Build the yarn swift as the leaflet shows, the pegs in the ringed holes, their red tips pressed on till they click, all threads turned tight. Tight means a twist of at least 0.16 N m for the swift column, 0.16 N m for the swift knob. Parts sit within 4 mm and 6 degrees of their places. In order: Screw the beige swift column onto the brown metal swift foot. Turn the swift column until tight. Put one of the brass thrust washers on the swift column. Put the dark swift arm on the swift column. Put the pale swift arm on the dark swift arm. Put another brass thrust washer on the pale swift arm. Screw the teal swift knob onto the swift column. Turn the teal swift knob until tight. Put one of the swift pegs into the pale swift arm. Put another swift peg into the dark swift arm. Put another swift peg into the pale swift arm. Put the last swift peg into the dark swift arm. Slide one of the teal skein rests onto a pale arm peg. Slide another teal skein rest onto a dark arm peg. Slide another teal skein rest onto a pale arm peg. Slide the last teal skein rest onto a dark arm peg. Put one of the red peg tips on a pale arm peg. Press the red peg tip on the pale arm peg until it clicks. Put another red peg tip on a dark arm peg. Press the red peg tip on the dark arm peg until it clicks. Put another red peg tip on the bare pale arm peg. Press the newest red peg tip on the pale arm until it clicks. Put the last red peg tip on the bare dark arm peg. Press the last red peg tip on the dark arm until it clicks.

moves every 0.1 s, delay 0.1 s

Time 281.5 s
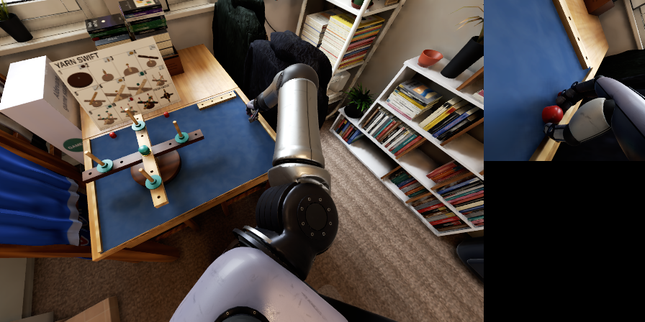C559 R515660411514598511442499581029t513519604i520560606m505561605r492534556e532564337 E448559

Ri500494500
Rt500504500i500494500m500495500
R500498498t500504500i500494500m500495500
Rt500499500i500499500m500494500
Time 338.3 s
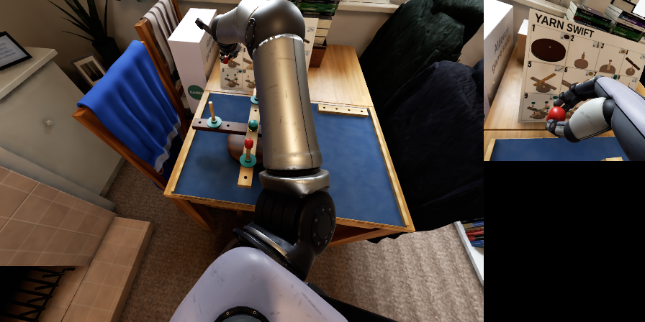C559 R486590425463588529562500578018t513523605i520553605m505554605r492536547e516533325 E448559

R500476499
hold
hold
hold
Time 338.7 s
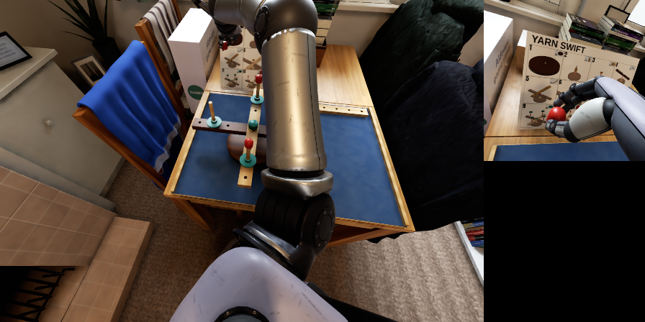C559 R486584425463588529562500578018t513523605i520553605m505554605r492537547e517532325 E448559

R499499497500507500500
R498499494500514500500
R496499484500523500500
R494500471500527500500
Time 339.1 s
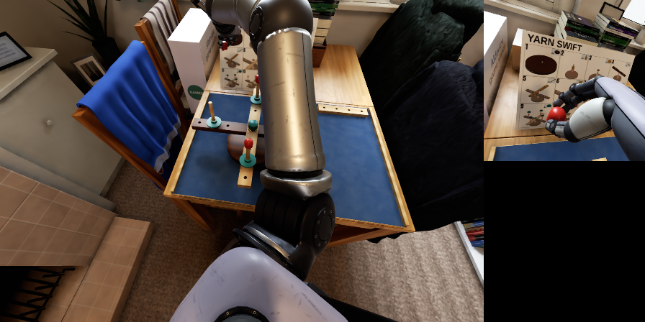C559 R485584423468588534573500568018t513523605i520553605m505554605r492537547e512531323 E448559

R492500453500526499500
R491500438500522499500e476469463
R491500429499515499500
R491501426499509499500
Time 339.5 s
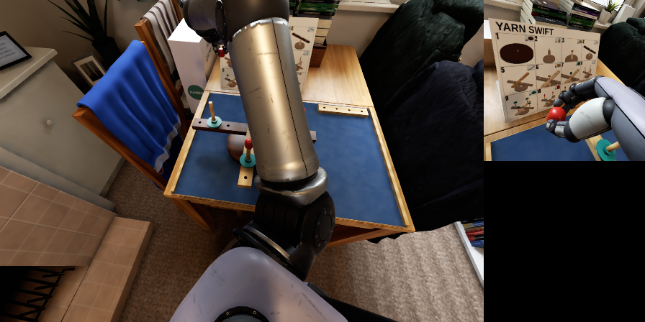C559 R483585407478588542588500547018t513523605i520553605m505554605r492537547e503521311 E448559

R491501426
R491502426e496473451
R491503428498500499500
R491505431
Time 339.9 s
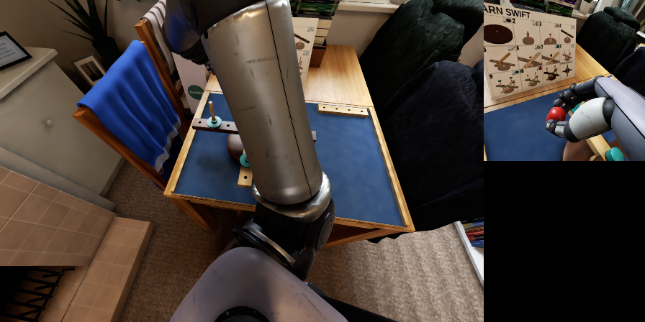C559 R479585378481589542591499542018t513523605i520553605m505554605r492537547e500510293 E448559

R492510443e489491458
R493513456e486497467
R496511474e490500481
Re496500492
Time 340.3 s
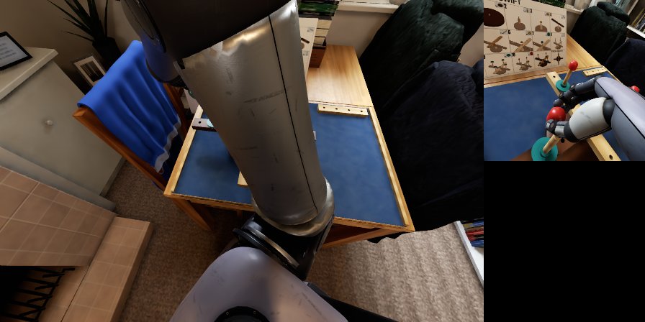C559 R477589362482589542591499542018t513523605i520553605m505554605r492537547e496508280 E448559

hold
hold
R499499499
hold
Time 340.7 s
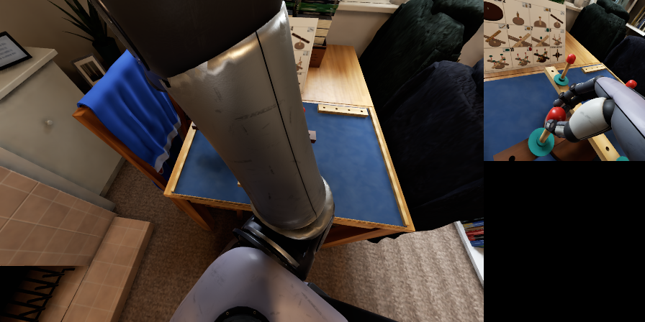C559 R477590361482589541591499542018t513523605i520553605m505554605r492537547e495508279 E448559

hold
R499499499
R498500499
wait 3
R500499499
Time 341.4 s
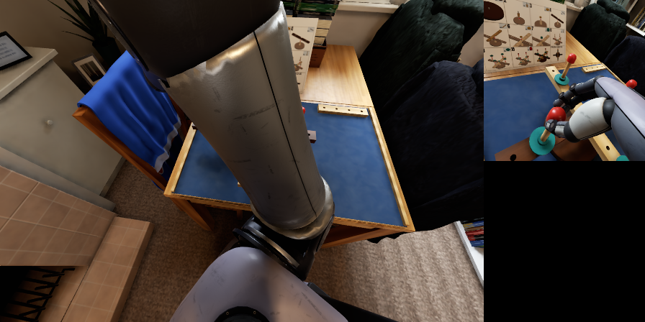C559 R477590361482589541591499542018t513523605i520553605m505554605r492537547e495508280 E448559

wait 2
R501501499
R502503499
R501505499
R500507499
R500508499
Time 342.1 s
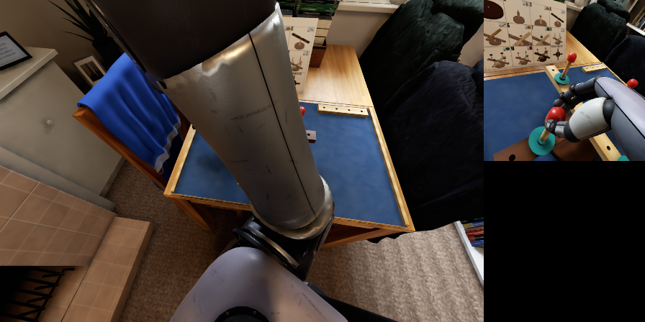C559 R477592361481589541591499542018t513523605i520553605m505554605r492537547e494509280 E448559

R500507499
hold
Rt499509498m501494497
hold
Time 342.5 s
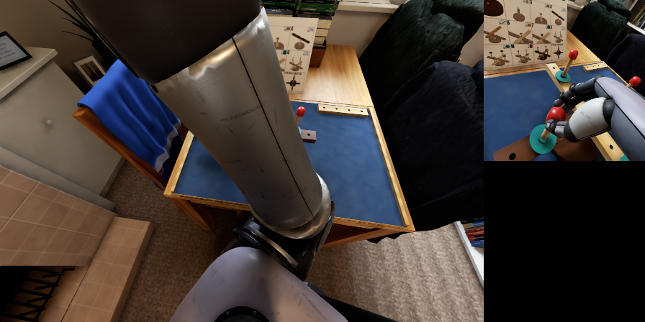C559 R477594361482589541591499542018t513523605i520553605m505554605r492537547e493509280 E448559

hold
hold
R500498499t500507499i499498500m499495499
R500498498t500502500i500499500m500498500
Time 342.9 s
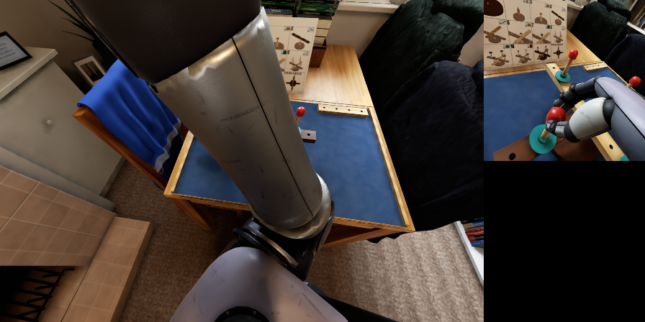C559 R477594361482589541591499542018t512522605i520553605m506554605r492537547e493509280 E448559

R500497498t500499500i500501500m500501500
R500497498t500498500i500502500m500502500
R499493500497500499500t500497500i500504500m500503500
R498489500494500497500t500496500i500505500m500504500
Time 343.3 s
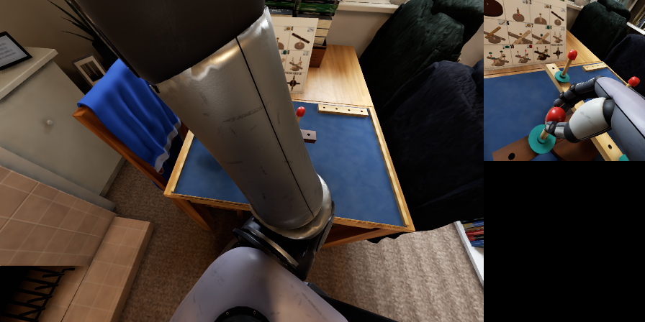C559 R477592360482590539591500542024t512520605i520556605m506557605r492537547e494509280 E448559

R498489501490500495500m500504500r500499502
R498493500486500494500t500498500i500503500r500498505
R498496500484500493500i500502500m500502500r500497505
R498497500484500493500r500498505e509505525
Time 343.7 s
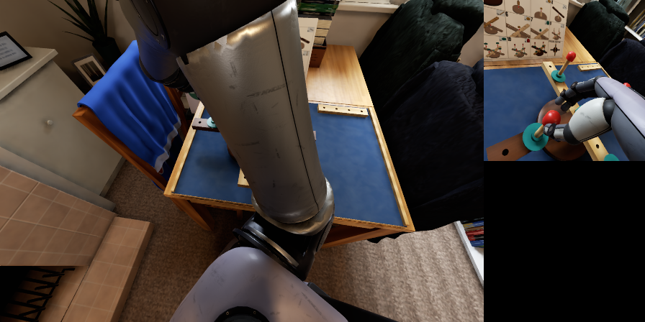C559 R477590360489596525591500542030t512517605i520559605m506560605r492534551e498509286 E448559

R498497500486500493500t501501500i500501500r500499504
R499497500488500494500r500500503
R500498499492500496500
hold
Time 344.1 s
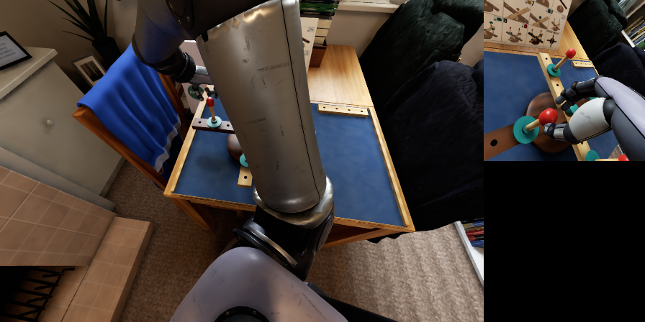C559 R477589360496599510591500542030t513518605i520560605m506560605r492533555e499511293 E448559

Rr500500501
R499499499
hold
Rt500506500i500496500m500496500
Ri500489500m500489500
R500499500t500506499
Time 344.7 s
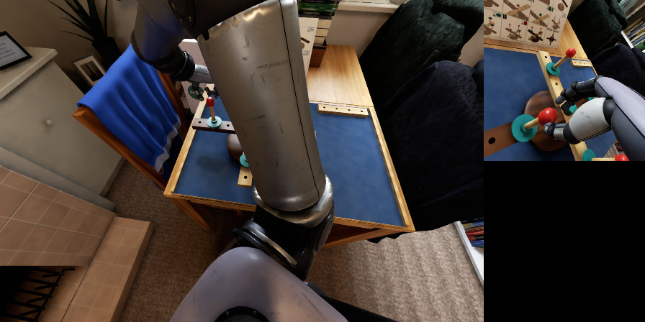C559 R477589360496600509591500542026t513520605i520558605m506559605r492533556e499511293 E448559

R500500500t500506500i500495500m500494500
Rt500505500i499497500m500497500
R499501499
R499501499t500503499i499497500m499497499
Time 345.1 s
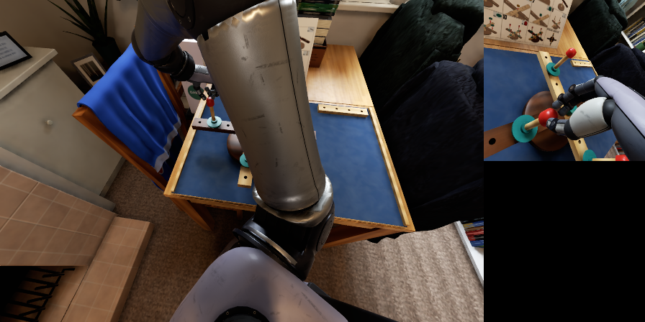C559 R477589360496600509591500542011t513527605i520550605m506550606r492533556e499511293 E448559

R498503499t500502500i500499500m499500500
R497506499
R496508499m500501500
R495510499
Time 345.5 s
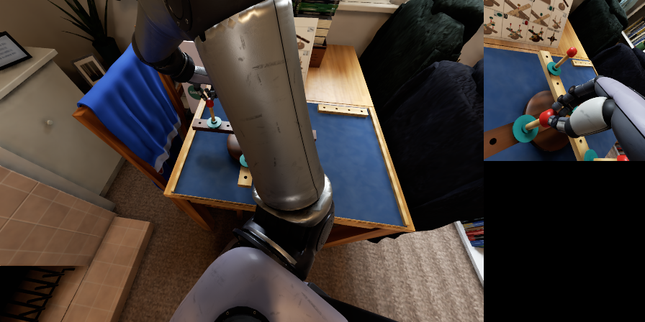C559 R476591360496599509591499542007t513529605i520549605m505549605r492533556e498512294 E448559

R496511500
R497512500m501502501
R498514500t499500499m501503502
R499516499t499501499m501504503
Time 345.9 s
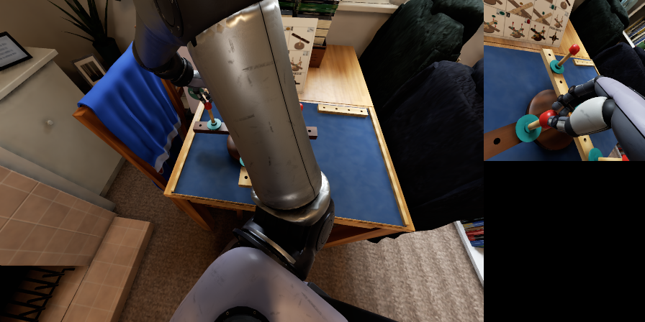C559 R475594361496599510591499542008t514529605i520549605m506549604r492533556e496513296 E448559

R499514500m500502502
R500511500
R501502501t499502500i500497499m499497499
R503494501t499505499i499495499m499495498r500501498e507497500
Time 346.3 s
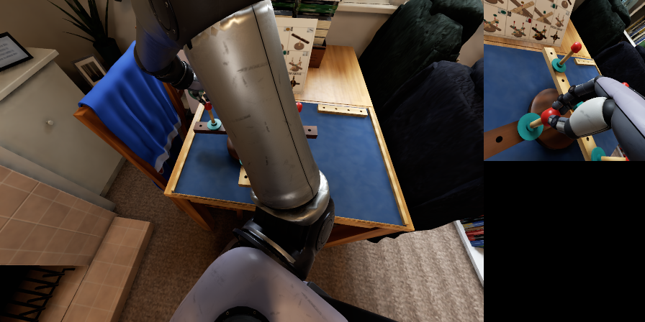C559 R474594361496599510591500542009t514530604i520550606m506552606r492533556e496513296 E448559

R505487500r500500498
R506482499r500500497
R505481498i500498499m500496498
R502485498m500499499r500500498
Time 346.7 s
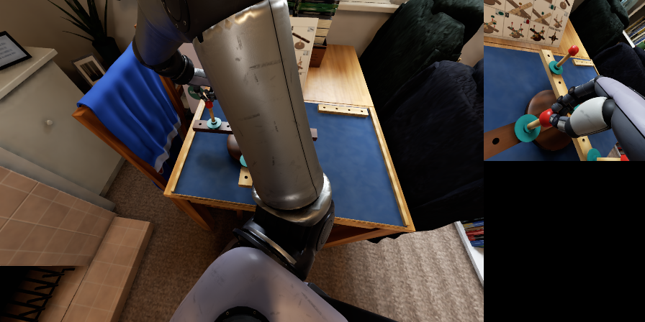C559 R476589360496600509591500542000t513534603i519545605m505548605r492534553e499511293 E448559

R500491498t500496502i501504501m500501501r500500503
hold
Rt500496501
R500499499t500498500
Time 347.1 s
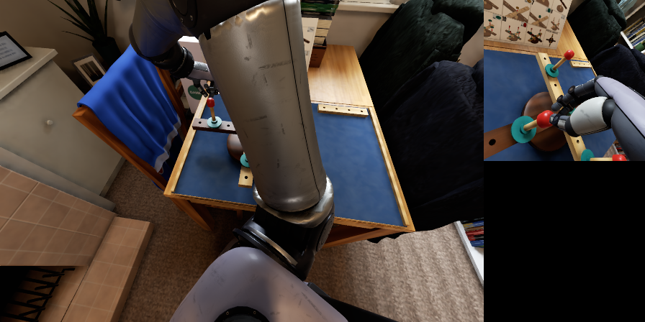C559 R477587360496600509591500542007t513530604i520549606m505549606r492534556e500510293 E448559

hold
R503498500t500495500i500505500m500505500
R513495505499500500500t500487500i500514500m500513500
R525490510498500499500t500479500i500520500m500521500
R539485516498500499500t500478500i500522500m500522500
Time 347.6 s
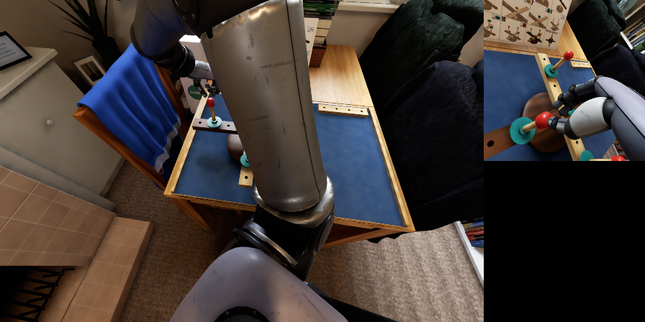C559 R479586361496600509591500542022t513523605i520557606m505557606r492534556e503510293 E448559

R549481519497500499500t500484500e531495506
R556479521497500499500e536495507
R558478522497500498500e532497506
R557479522497500498500e519498502
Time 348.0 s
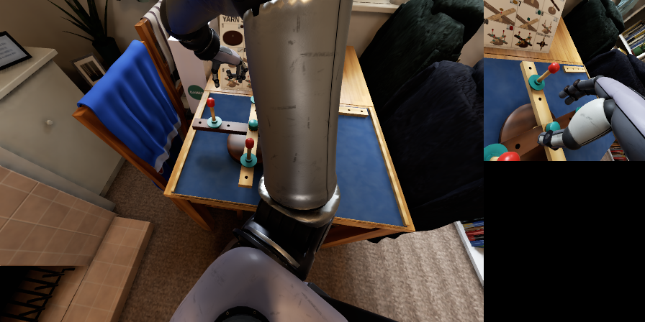C559 R497579369497600505591500542059t513504605i520575606m505575606r492534556e514508295 E448559

R552480521497500498500e505499499
R544482517497500498500e496500499
R534485513e493501500
R520491507
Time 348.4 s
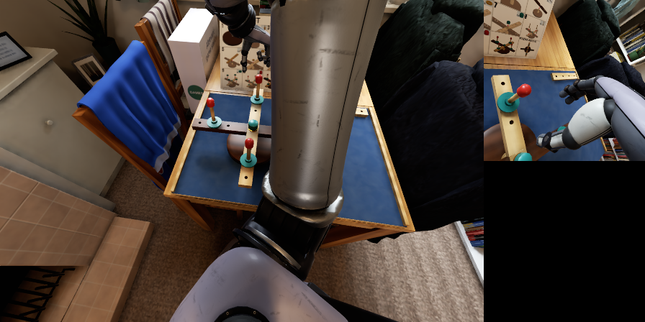C559 R515573376499600500591501542060t513503605i520575606m505576606r492534556e515508295 E448559

hold
hold
hold
hold
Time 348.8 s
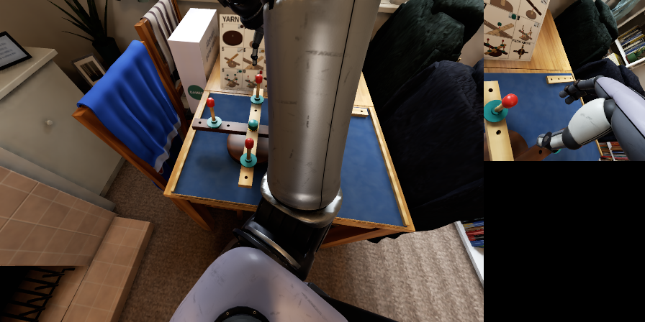C559 R519571377500600500591500542060t513503605i520575606m505576606r492534556e514508295 E448559

hold
hold
hold
hold
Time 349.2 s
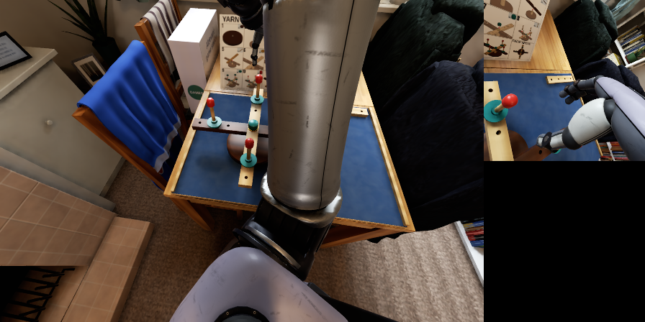C559 R519571377500600500591500542060t513503605i520575606m505576606r492534556e514508295 E448559

hold
hold
hold
hold
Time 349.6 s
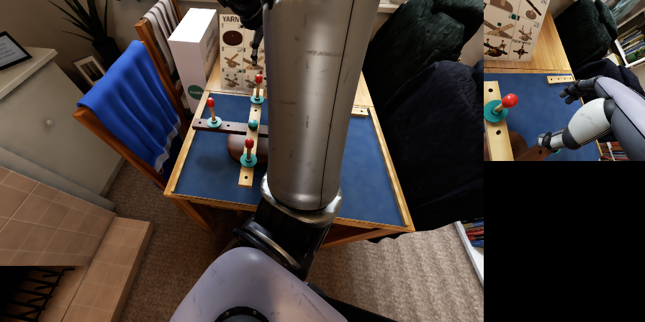C559 R519571377500600500591500542060t513503605i520575606m505576606r492534556e514508295 E448559

done
